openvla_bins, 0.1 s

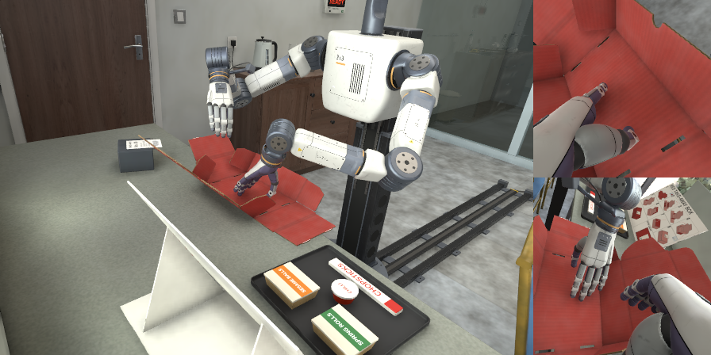R -127 -154 1171, -5 91 41, 19 41 -89, 85, tips 15 -3 124, 21 97 126, 4 97 125, -13 98 121, -28 96 106. L 2 66 1100, 11 97 24, 64 12 -76, 73, tips 32 -61 113, 27 -147 93, 2 -152 104, -18 -137 105, -40 -123 85. Base. Camera 1366, 6 -90 -44

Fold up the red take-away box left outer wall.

131 136 127 129 128 128 227 128 128 128 128 128 128 128 128 128 128 128 128 128 128 128 139 126 122 135 119 132 180 128 128 128 128 128 128 128 128 128 128 128 128 128 128 128 128 128 128
